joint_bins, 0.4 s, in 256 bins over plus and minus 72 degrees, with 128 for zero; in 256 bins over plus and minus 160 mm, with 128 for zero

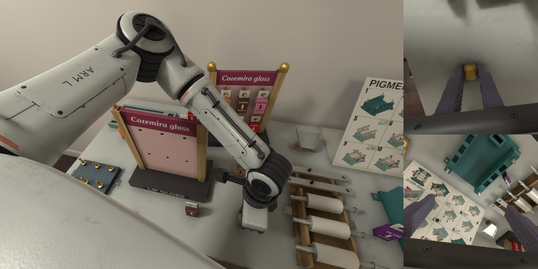R joints 105 72 -80 76 99 -97 -39, 509 -480 329, 28 19 -94, -70 71 -7, 128. L joints 94 7 -121 107 85 -60 25, 333 5 15, 0 0 -100, 97 26 0, 25. Torso joints 390. Base. Head 28 49. Camera 139 37 556, 58 31 -75, 47 -88 0

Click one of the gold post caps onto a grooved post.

128 128 128 128 128 128 128 255 135 133 134 134 135 123 126 0 128 128 128 128 128 128
